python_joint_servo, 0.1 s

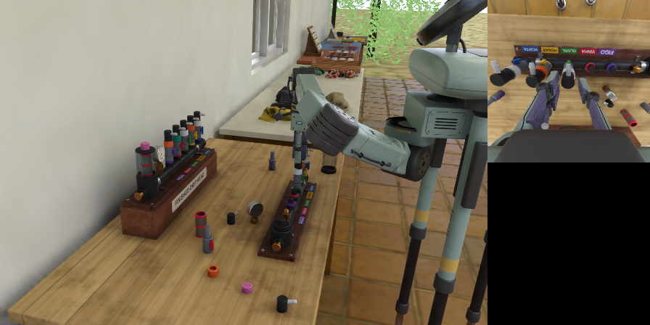R joints -50 111 65 129 58 95 -77, 524 -121 979, -1 0 -100, 13 99 0, 34. Torso joints 615. Base. Camera 559 1189 1459, 10 -93 -36, -99 -12 2
arm.servo_j([-0.873, 1.938, 1.135, 2.246, 1.008, 1.653, -1.352])
arm.gripper.move(0.034)
torso.move(0.615)
base.move(0.000, 0.000, 0.000)

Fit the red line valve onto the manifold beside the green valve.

arm.servo_j([-0.914, 1.969, 1.101, 2.197, 0.967, 1.680, -1.398])
